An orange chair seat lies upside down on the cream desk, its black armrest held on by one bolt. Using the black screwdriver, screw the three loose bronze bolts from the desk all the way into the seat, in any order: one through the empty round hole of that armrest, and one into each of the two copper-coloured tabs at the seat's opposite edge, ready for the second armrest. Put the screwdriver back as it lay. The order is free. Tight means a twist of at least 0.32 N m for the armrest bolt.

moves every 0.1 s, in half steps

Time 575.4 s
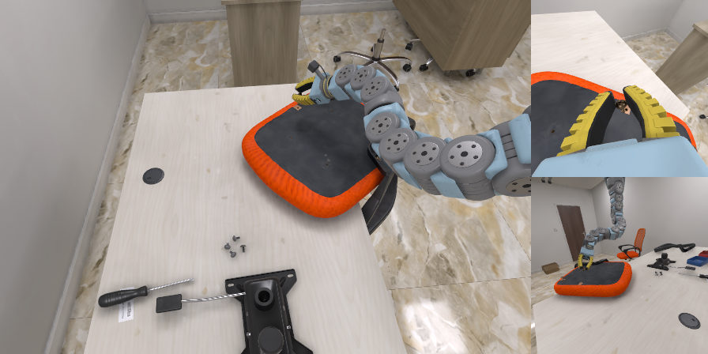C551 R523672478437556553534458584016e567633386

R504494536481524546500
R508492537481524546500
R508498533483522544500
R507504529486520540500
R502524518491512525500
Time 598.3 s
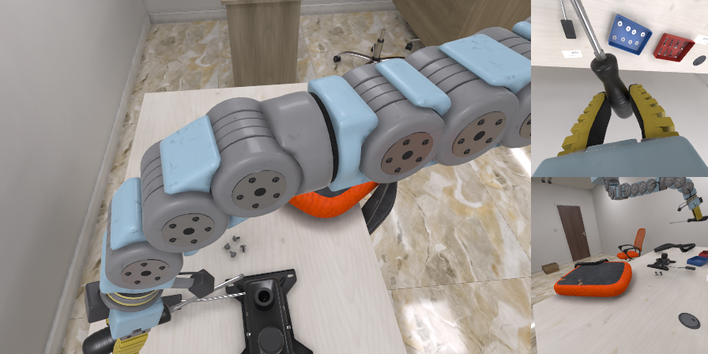C551 R447623280462591481545500411030e525553310

R514508517500512500500
R530516533500526500500
R541524544500534500500
R542520548498538500500
R542522550498538500500
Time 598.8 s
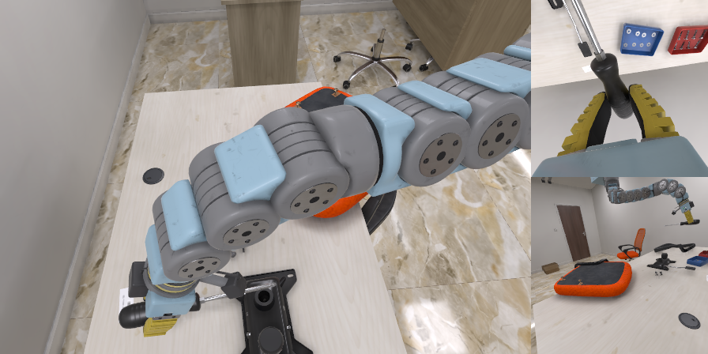C551 R457628291459591492519500402030e536561314

R537520542500534500500
R530516535502530500500e536520498
R530518535502530500500e532514500
R528512531500526500500e535524488
R525510521498522500500e534538466
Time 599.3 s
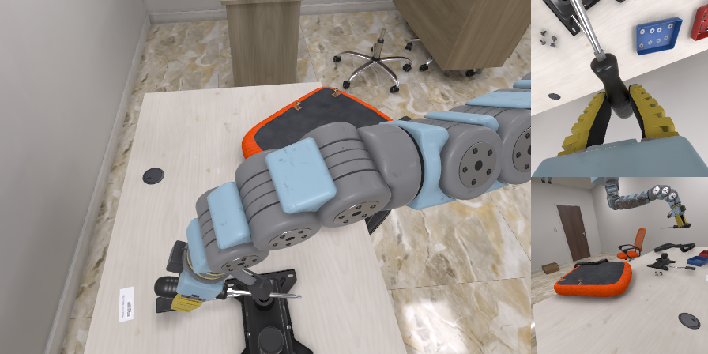C551 R465632300457590503491499400030e547569313

R523512522502520500500e529538456
R523514522504518500500e526528463
R520512520502518500500e520522467
R518510518500518500500e519520470
R520512518502518498500e517518472
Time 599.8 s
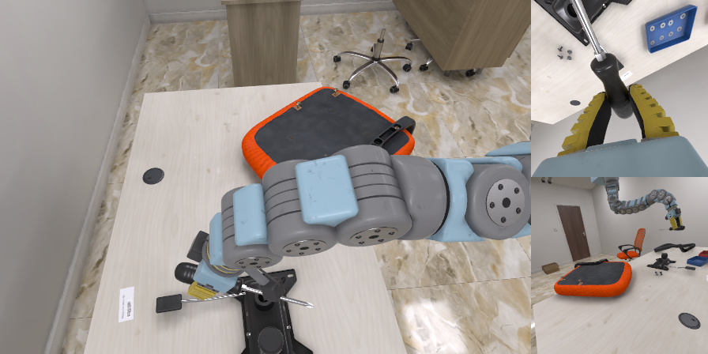C551 R471635306459591511473499404030e554577304

R529516527502526498500
R551526538502542500500
R566534551502554500500
R568536549502556498500
R562532545504556498500
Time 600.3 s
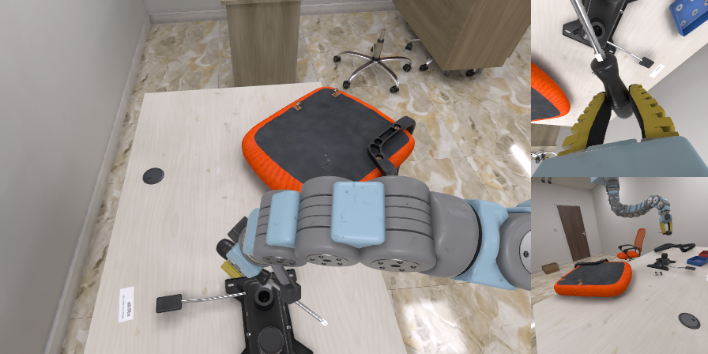C551 R486643318468591526434498425030e563585293

R565534539504558498500
R571534536504560498500
R572534532502560500500
R570534528502560500500
R571534522502560498500
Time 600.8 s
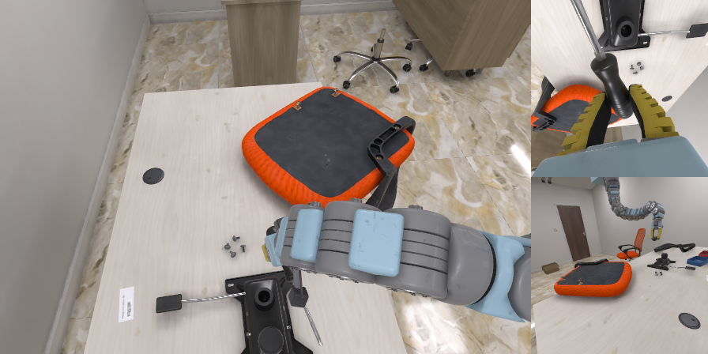C551 R506653328487591540404499472030e569594288

R572534516500560498500
R573534508500560498500
R575536503500562498500
R574536498500562498500
R576536493500560498500e512510501
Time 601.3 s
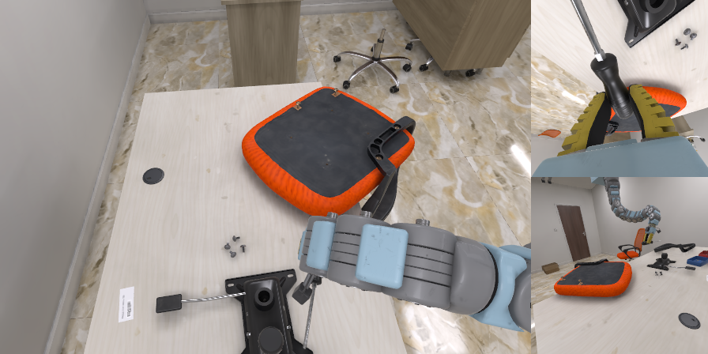C551 R527663329512591540404499530030e574601288

R573534490500560498500e512502499
R575532483500562498500e512506501
R576534479500562498500e516508500
R578536475498560498500e520502498
R575534471498560500500e522502497
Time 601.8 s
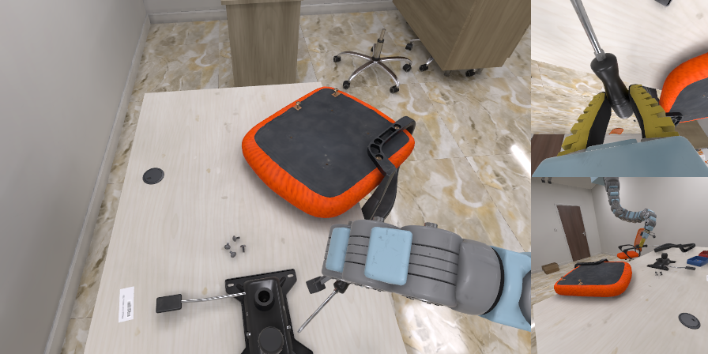C551 R547671325531591529432500574030e579602287

R573534467500560500500
R577536467500560498500
R573534467500558498500
R563538469498550498500
R549544474498538500500
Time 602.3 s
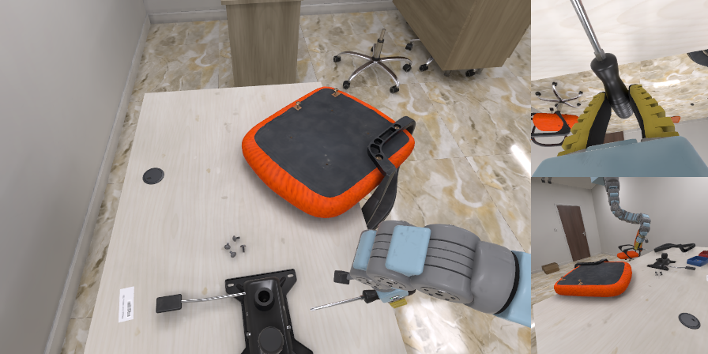C551 R568683315542590507484500599030e588606286

R527552487500524500500
R509560493500510500500
R502562498
R500560500
R498556500
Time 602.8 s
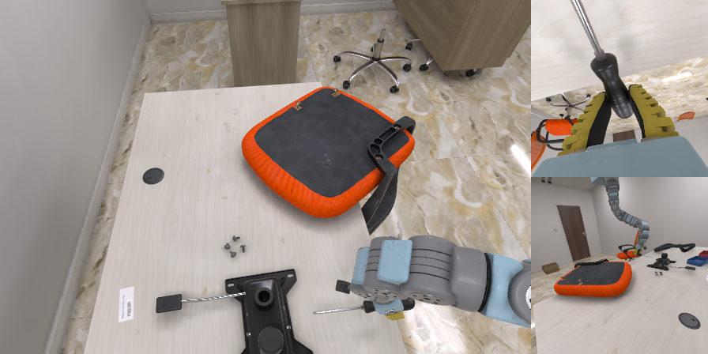C551 R571700314544590504492500600030e589615291

R498548500
R500526498
R500506500
hold
hold
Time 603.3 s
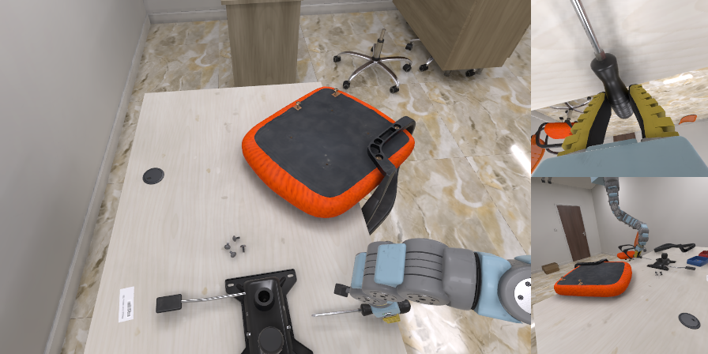C551 R570705314542591503492500600030e589618293

R500514500
R500526500
R498522502
R498512498
hold
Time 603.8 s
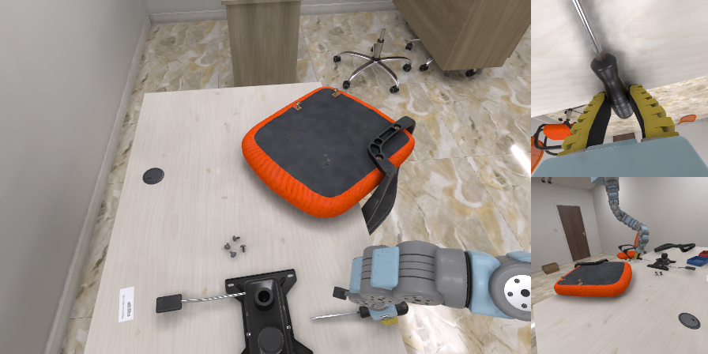C551 R571709314543590504492500600030e589621296

R500504498500500502535
hold
R500502500
hold
hold
hold
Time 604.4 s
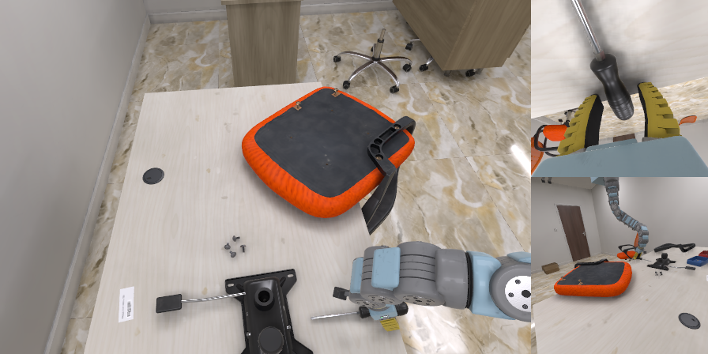C551 R570710314542591504492500600057e589621296

R500466500e500476480
R500436500498500504503
R502448496498500518500
R504474500499500530500
R508490499498498538500
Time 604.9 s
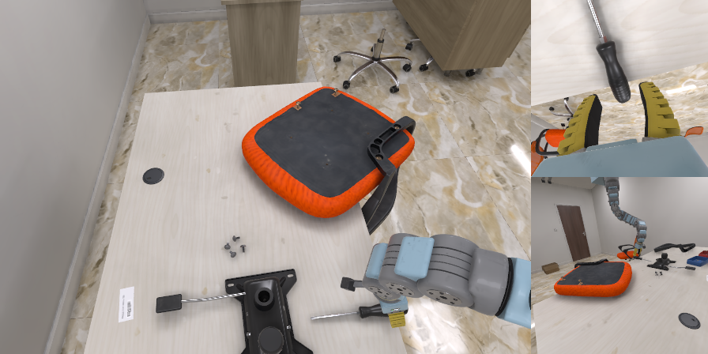C551 R571699314529596502492501600061e596613286

R508500501497498545500e582482460
R512504501498500549500e601504472
R512504503498500553500e621522484
R508502503498500555500e624524490
R507500505498500555500
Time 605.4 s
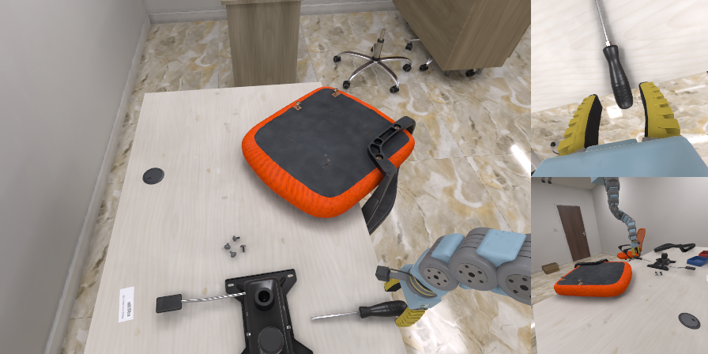C551 R573699314487599497492502600061e623614280

R504500504498500553500e587516488
R508500503499500546500e569516484
R506498501501500540500e557524487
R504498502500500536500e558532493
R504498500498500534500e556536498
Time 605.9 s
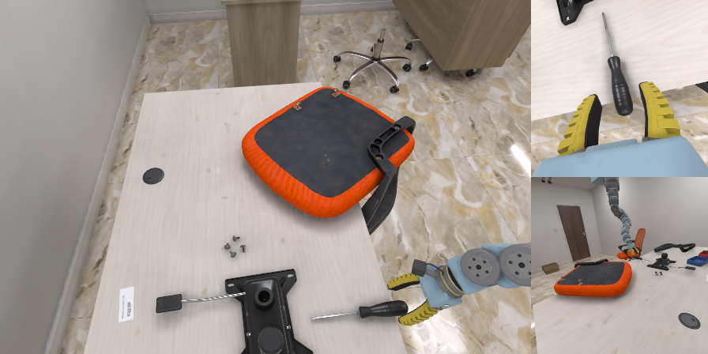C551 R574699315444583495491500600061e642620277

R504498500498500532500e557536502
R506498497498500532500e557538508
R506498499496500533500e556536514
R504498502496500533500e548532519
R504498502496500533500e539528520
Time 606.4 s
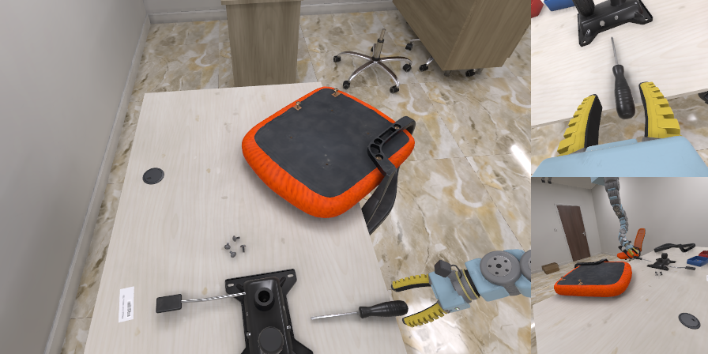C551 R576699314421561493491500600061e657630280

R504496502496500535500e524526517
R506496499496500539500
R506494501495500541500
R507496505497500541500
R504494504497498541500e482538534
